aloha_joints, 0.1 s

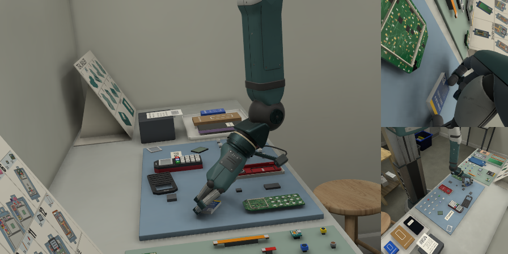R joints -29 99 81 -50 -51, 527 239 814, 56 -23 -80, 38 92 0, 33, tips 13 14 110, 15 80 110, 6 44 71. Torso joints 951. Camera 463 1191 1249, 8 -96 -26, -99 -5 -9
[-0.504, 1.729, 1.413, -0.880, -0.895, 0.35, 0.013, 0.014, 0.110, 0.015, 0.080, 0.110, 0.006, 0.044, 0.071, 0.951]

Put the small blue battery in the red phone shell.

[-0.506, 1.703, 1.448, -0.892, -0.894, 0.38, 0.014, 0.011, 0.113, 0.015, 0.080, 0.110, 0.006, 0.044, 0.070, 0.951]
